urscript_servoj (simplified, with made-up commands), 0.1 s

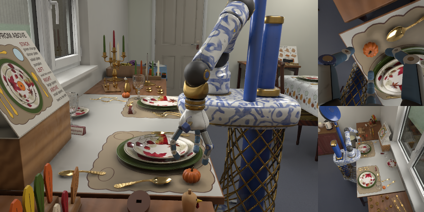R joints -97 52 -35 92 -143 -48 -82, 211 490 91, 0 0 -100, 63 -78 0, 80, tips 0 -52 147, 40 23 146, -40 23 147. Torso joints 556. Base. Camera 319 1305 457, 0 -97 -25, -100 0 2
servoj([-1.6879, 0.9147, -0.6064, 1.6027, -2.4883, -0.8309, -1.4349])
rq_move(111)
set_thumb([0.000, -0.052, 0.147])
set_index([0.040, 0.023, 0.146])
set_middle([-0.040, 0.023, 0.147])
set_torso([0.556])
set_base([0.000, 0.000, 0.0000])

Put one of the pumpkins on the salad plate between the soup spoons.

servoj([-1.6796, 0.9337, -0.5940, 1.6002, -2.4771, -0.8125, -1.4413])
rq_move(122)
set_thumb([0.000, -0.047, 0.147])
set_index([0.038, 0.022, 0.146])
set_middle([-0.038, 0.022, 0.147])
set_base([0.000, 0.000, -0.0001])
